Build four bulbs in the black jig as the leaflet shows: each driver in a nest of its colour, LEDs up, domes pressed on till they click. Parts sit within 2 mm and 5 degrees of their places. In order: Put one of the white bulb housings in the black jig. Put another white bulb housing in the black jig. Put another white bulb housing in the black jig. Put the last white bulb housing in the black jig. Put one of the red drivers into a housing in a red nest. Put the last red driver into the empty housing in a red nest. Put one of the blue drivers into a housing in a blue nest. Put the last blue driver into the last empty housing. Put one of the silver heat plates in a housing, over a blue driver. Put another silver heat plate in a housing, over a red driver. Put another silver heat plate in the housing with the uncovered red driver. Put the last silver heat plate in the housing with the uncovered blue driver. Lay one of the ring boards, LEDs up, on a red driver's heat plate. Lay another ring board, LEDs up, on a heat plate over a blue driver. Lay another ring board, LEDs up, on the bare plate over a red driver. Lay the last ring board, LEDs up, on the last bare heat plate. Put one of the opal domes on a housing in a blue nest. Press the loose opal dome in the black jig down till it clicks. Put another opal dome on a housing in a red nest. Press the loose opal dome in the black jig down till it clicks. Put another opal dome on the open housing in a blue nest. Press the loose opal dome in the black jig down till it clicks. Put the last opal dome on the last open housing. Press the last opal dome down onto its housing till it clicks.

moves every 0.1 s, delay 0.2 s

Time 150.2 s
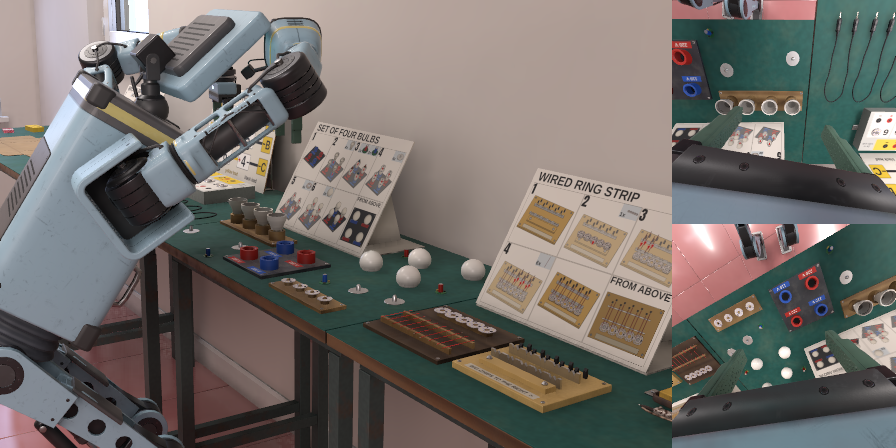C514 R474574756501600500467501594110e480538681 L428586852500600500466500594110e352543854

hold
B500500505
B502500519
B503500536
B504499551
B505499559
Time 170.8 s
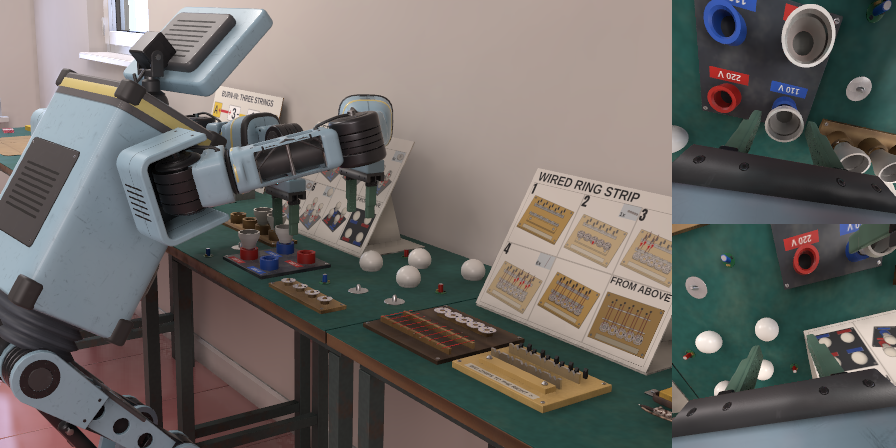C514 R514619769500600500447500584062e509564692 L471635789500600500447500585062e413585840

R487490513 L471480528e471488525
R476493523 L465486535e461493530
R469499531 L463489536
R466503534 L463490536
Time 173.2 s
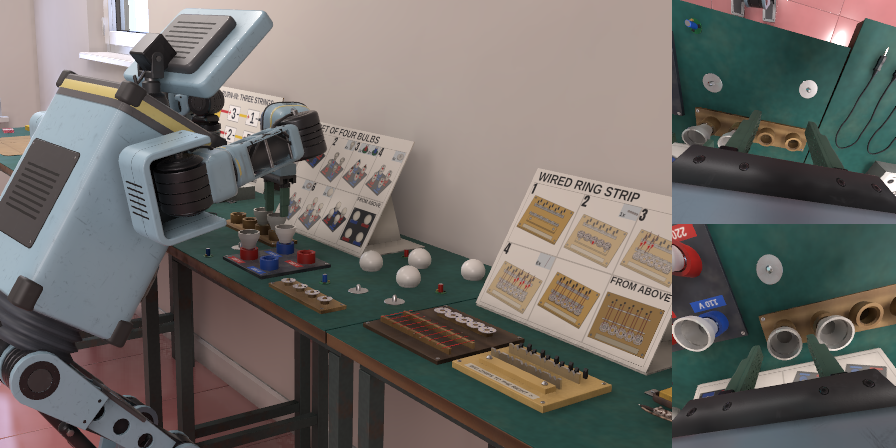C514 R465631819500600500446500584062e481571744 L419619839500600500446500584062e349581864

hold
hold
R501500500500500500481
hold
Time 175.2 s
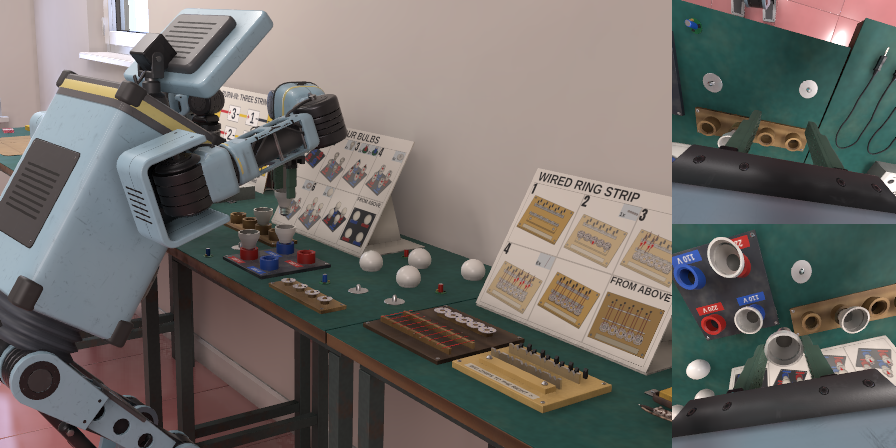C514 R471616803500600501446499584048e493561728 L420619839500600500447500584062e349581864

R517499455e520498456
R517503456e517500457
R515513461
R512522468
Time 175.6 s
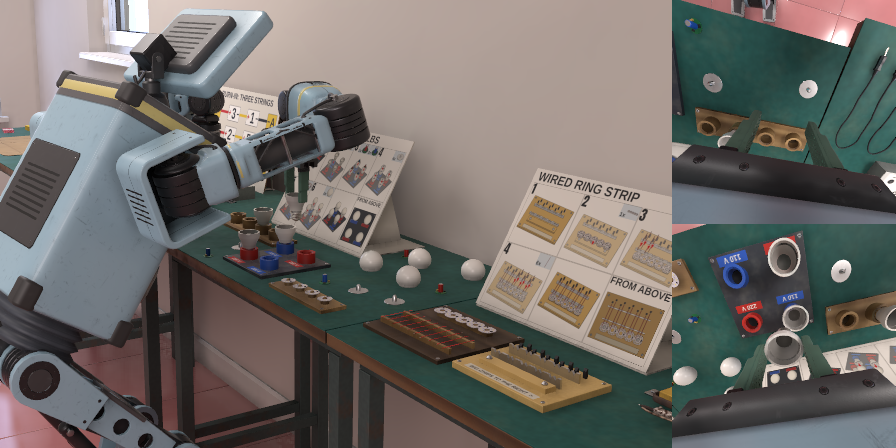C514 R479614783500600501447499584048e503559709 L420619839500600500446500584062e349581864

R507524482
R503521494
R500512499
hold
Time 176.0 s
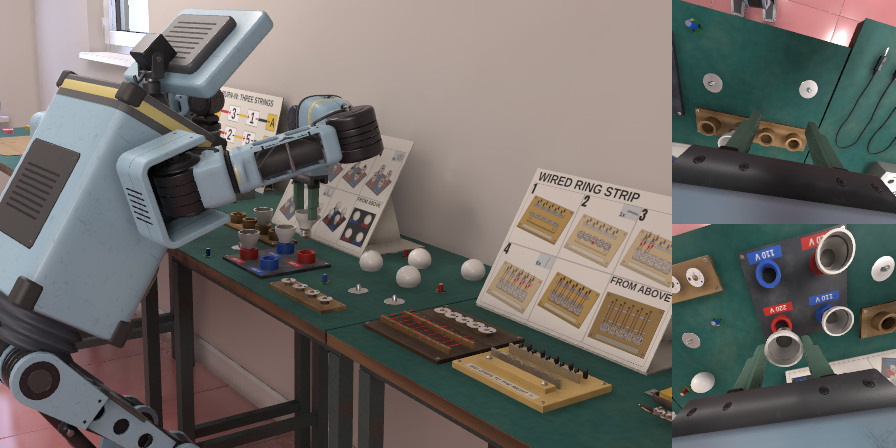C514 R484622769500600500447500584048e508563696 L420619839500600500446500584062e349581864

R500500500
hold
R501501500
R501505500
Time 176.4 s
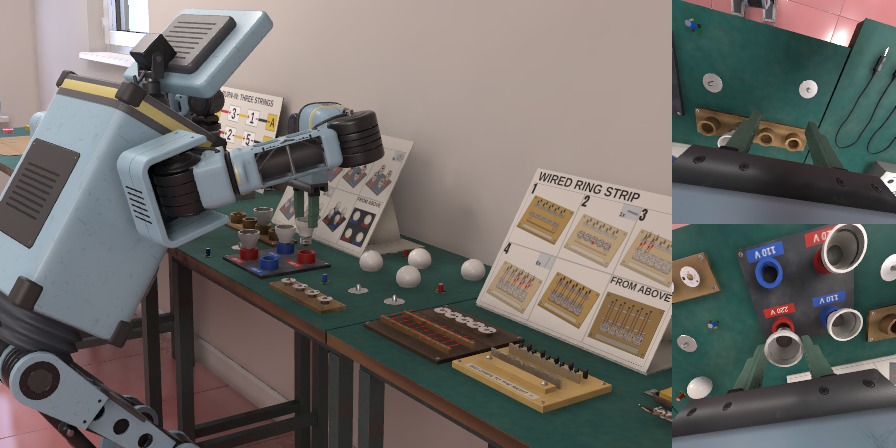C514 R484625769500600500446500584048e509565696 L420619839500600500446500584062e349581864

R501510499
R501513499
R501514499
R500515500
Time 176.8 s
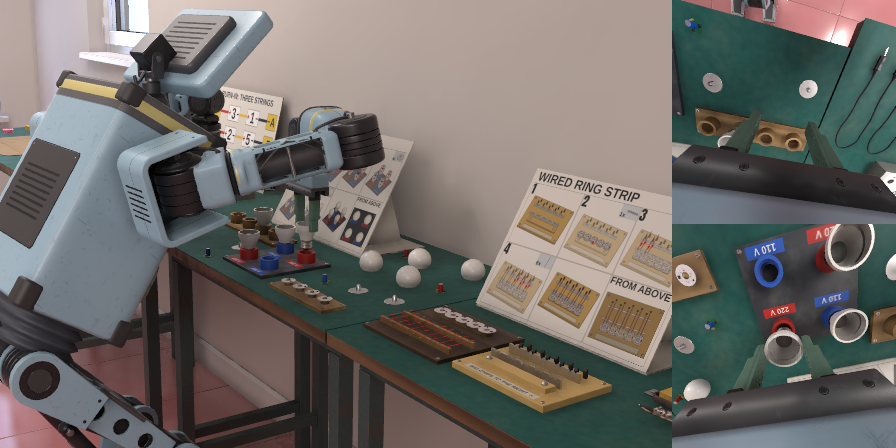C514 R484628769500600500446500584048e509566696 L420619839500600500446500584062e349581864

R499513500
R500508500
R500503500500500500514
R500501500
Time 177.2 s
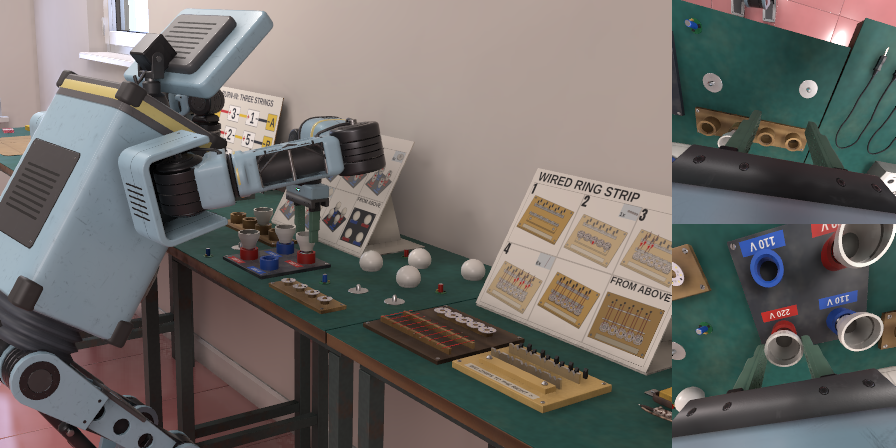C514 R484634769500600500446500584048e510569696 L420619839500600500446500584062e349581864

hold
hold
hold
hold
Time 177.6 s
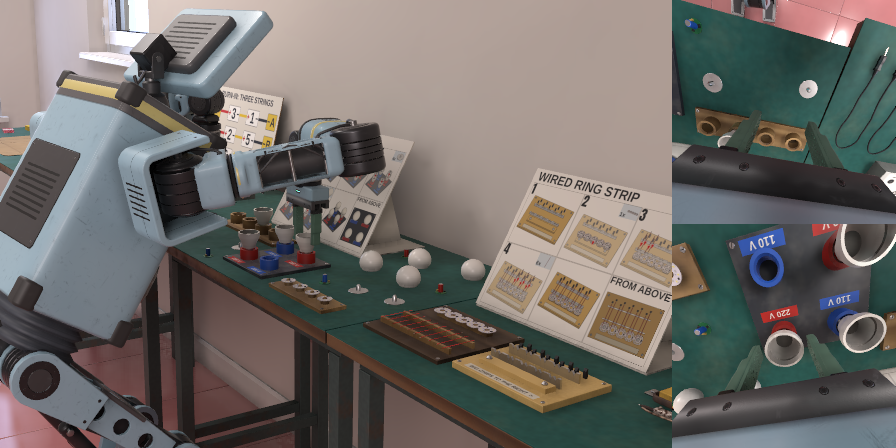C514 R484634769500600500446500584062e510570696 L420619839500600500446500584062e349581864

R500488500e498489499 L508494499
R504477497e498486495 L517490497
R518480488e502492480 L530496495
R533490477500500500466e504498469 L541505494
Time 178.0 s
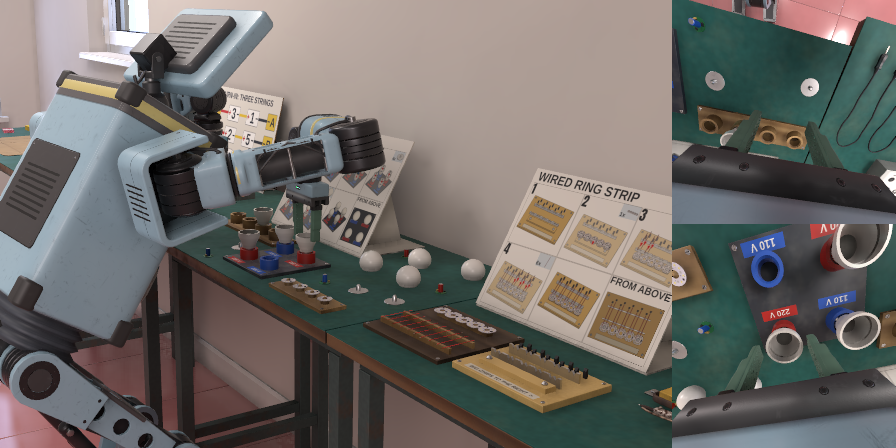C514 R484631769500600500446500584062e509568696 L422617839500600500446500584062e350581865

R540496473 L546510493
R541500472 L545511494
R540501472 L543513494e538501492
R540502472 L539516495
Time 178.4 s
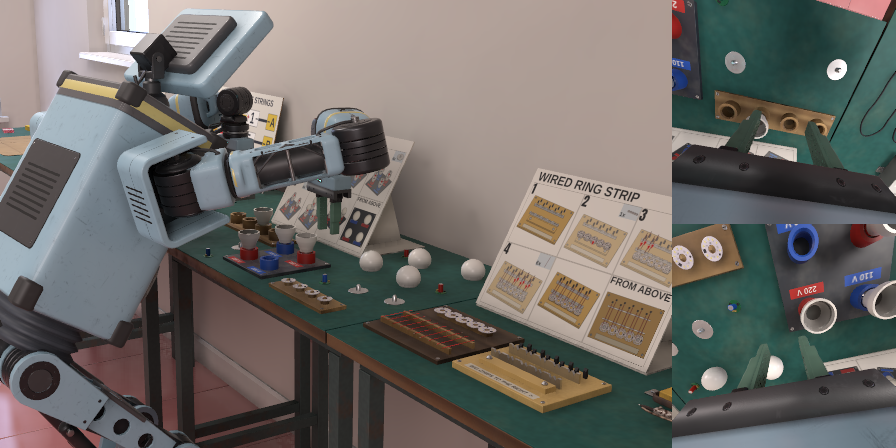C514 R499626759500600500446500584033e511566684 L440619836499600500447500585062e367581864

R541503472 L527517497
R541504472e498505474 L514516498
R540503472e497503477 L505510499
R540503473e497505479 L501503500
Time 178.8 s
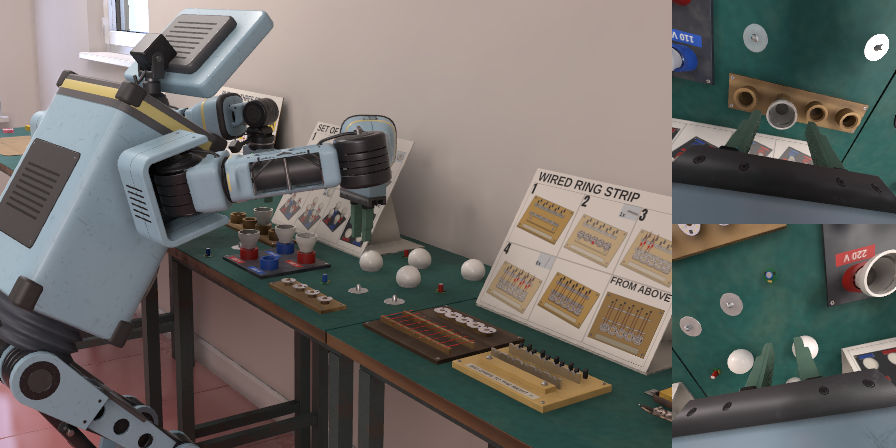C514 R517628746499600500446500584028e511570670 L454626834499600500446500584062e382582860

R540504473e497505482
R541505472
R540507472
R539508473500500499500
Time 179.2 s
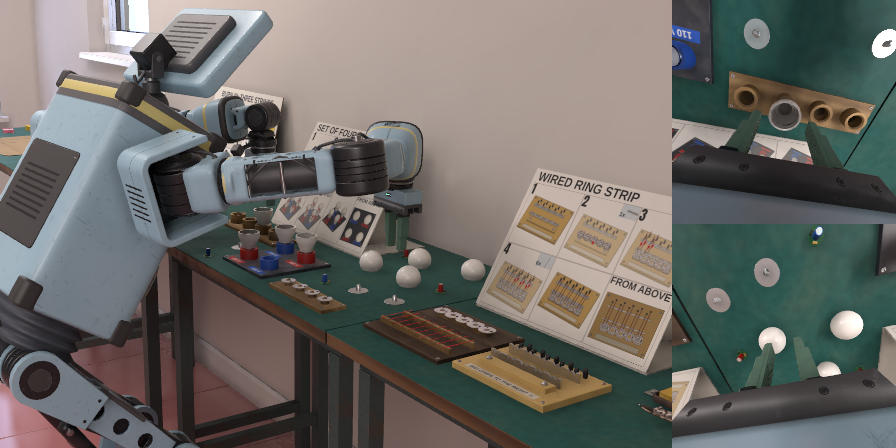C514 R535629733499600500446500584028e510572661 L455628834500600500447500585062e383583860

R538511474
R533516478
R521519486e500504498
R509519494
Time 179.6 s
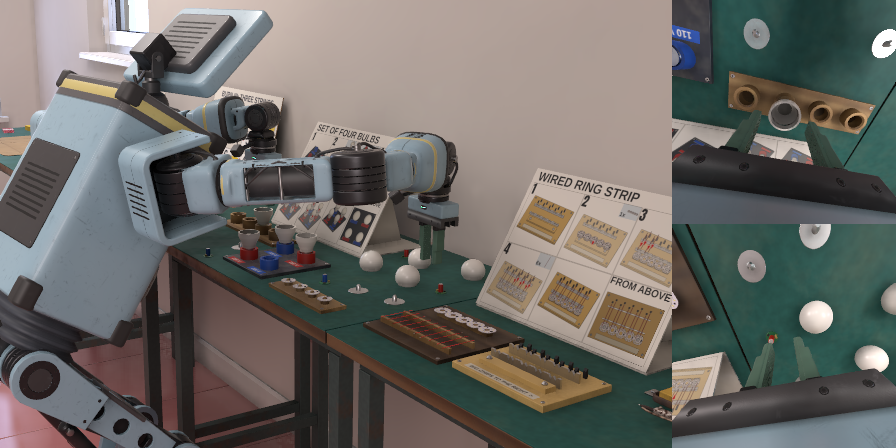C514 R551634721500600500446500584028e509576657 L455628834500600500447500585062e383583860

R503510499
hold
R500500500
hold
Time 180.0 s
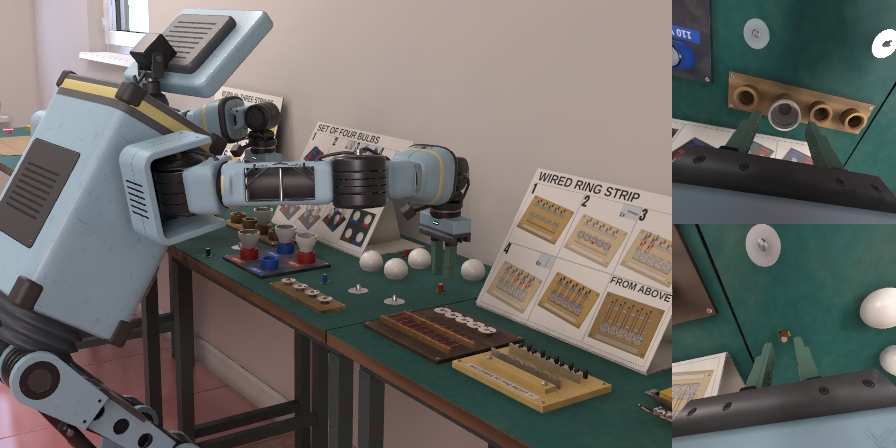C514 R556640719500600500446500584028e509578657 L455628834500600500447500584062e383583860

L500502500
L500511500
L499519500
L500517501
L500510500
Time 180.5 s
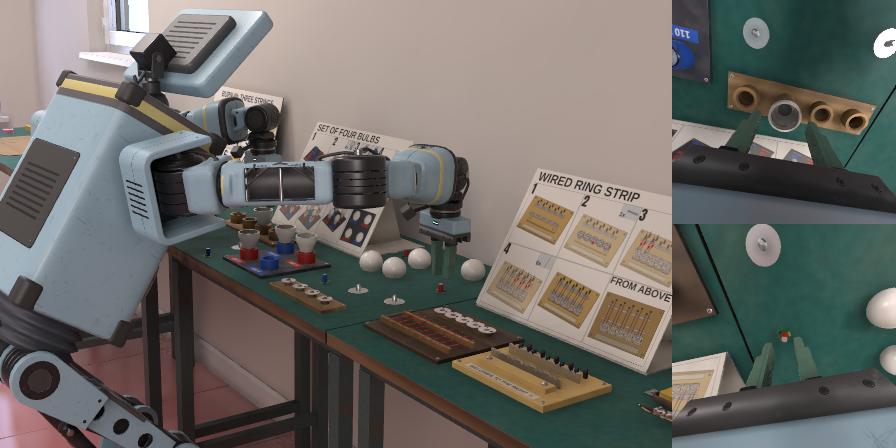C514 R556640719500600500446500584028e509578657 L455630834500600500447500584062e382584860

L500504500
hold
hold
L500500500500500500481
